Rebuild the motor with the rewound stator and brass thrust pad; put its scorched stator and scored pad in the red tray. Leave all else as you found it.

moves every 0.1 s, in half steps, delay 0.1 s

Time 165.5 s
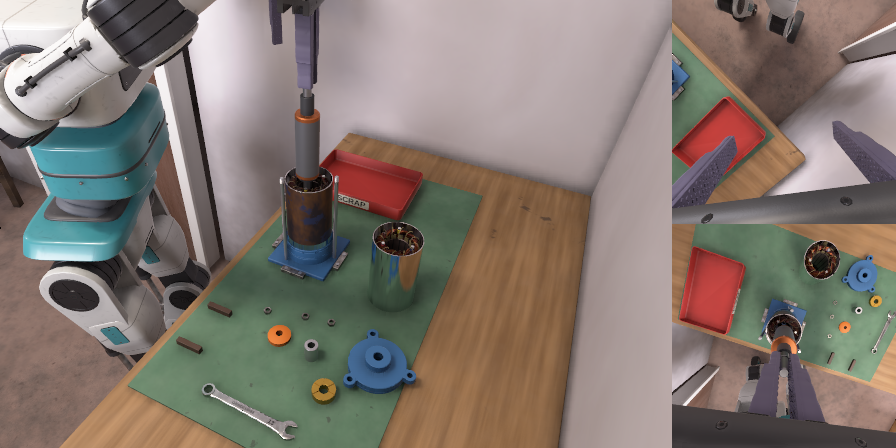C541 R490586438499600500475500403012e452541378 L474613532500600500449500586128e422552586

R527458439500522496500e469472485
R534484420498526498500e477490473
R534498418498528500500e484506467
R533514426500528500500e492514464
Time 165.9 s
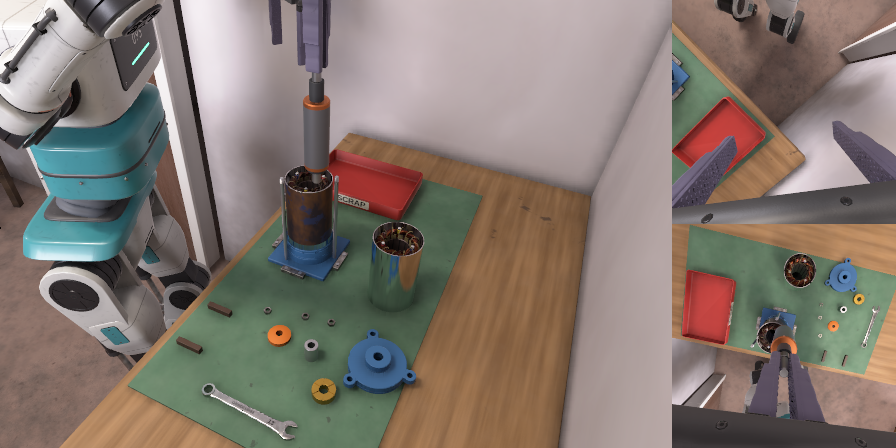C541 R496578427500600500462500407012e446535376 L474613532500600500449500586128e422552586

R531526431500526500500e494520464
R529534433500524500500e494524464
R527534431498524500500e497522470
R527532433500524500500e497520472
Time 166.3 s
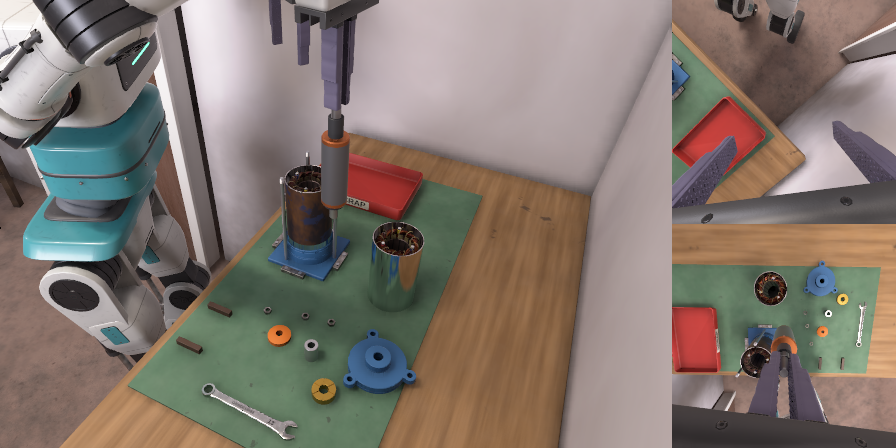C541 R503586411500600500444500417012e445540367 L475613532500600500449500586128e422552586

R527534433500524500500e497520474
R529534435500524500500e497522478
R529534433498524500500e501522484
R529532433500524500500e503522486
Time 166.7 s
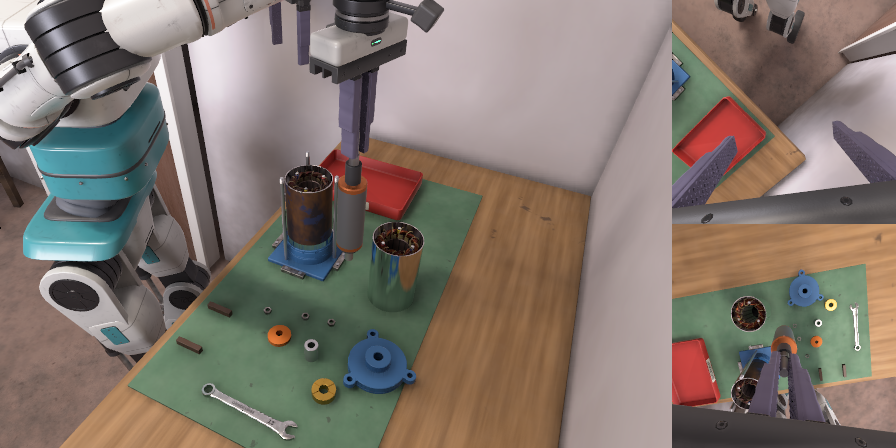C541 R510596395500600500430500429012e445545361 L475613532500600500449500586128e422552586

R527532433500524500500e503522488
R527532435500524500500e506520492
R527532435498522500500e508522496
R525530439498520500500
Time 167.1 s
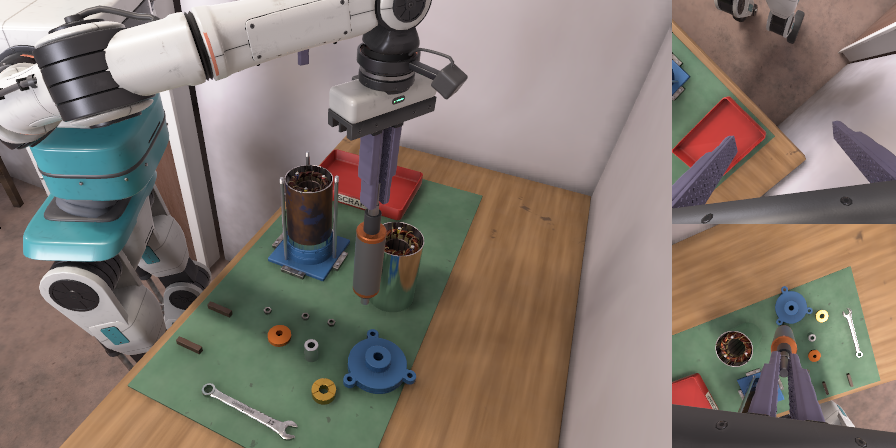C541 R517606380500600500418500443012e446551358 L475613532500600500449500586128e422552586

R522528449500518500500
R513522467500512500500
R503514488500506498500
R498500500
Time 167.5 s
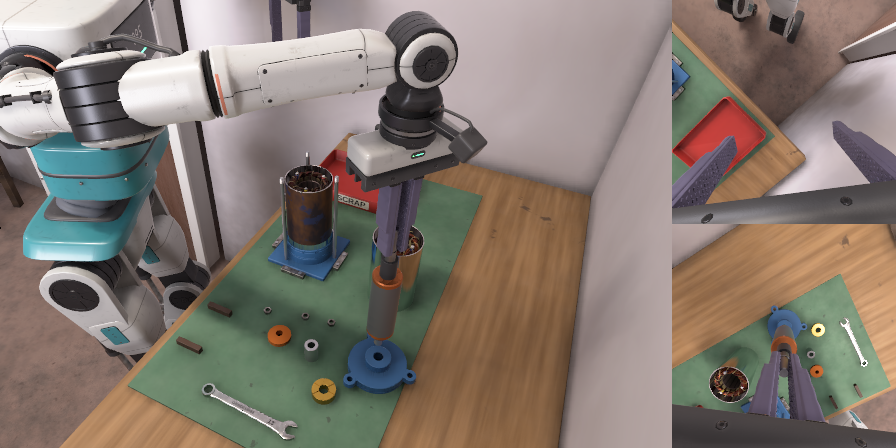C541 R522615368500600500411500455012e448556357 L475613532500600500449500586128e422552586

hold
R498486502
hold
R498490502
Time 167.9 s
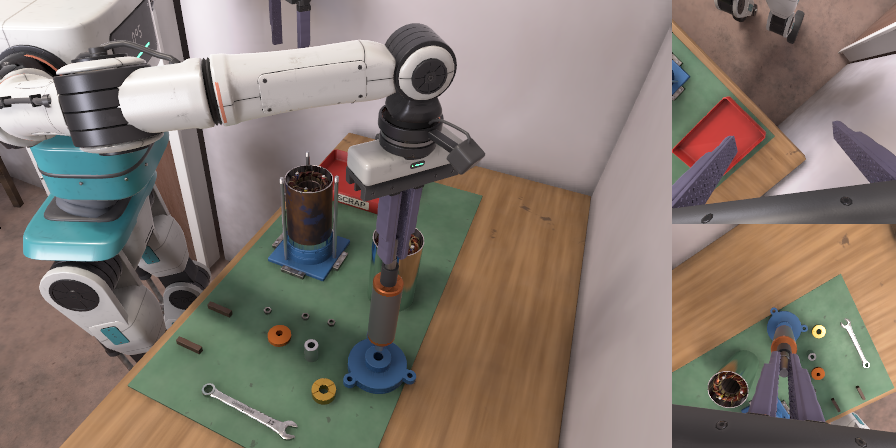C541 R522617368500600500411500455012e448557357 L475613532500600500449500586128e422552586

R496502502
R496514502
R496514500
R498506500
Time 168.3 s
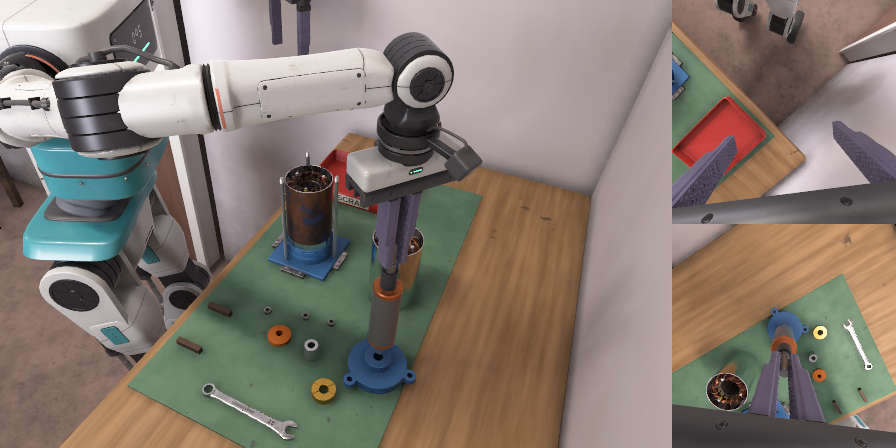C541 R522620368501600500411501455012e448558356 L475613532500600500449500586128e422552586

R498502502
R496502502
R498498502500500500500
hold
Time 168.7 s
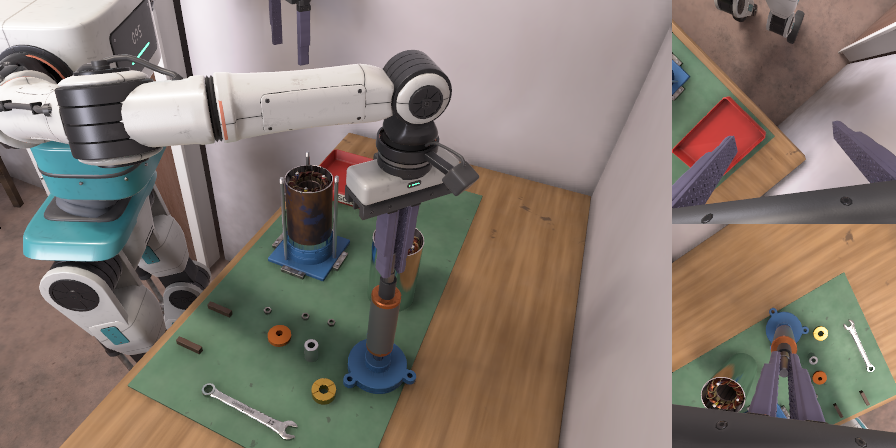C541 R522624368500600500411500455012e448560355 L475613532500600500449500586128e422552586

hold
hold
hold
hold
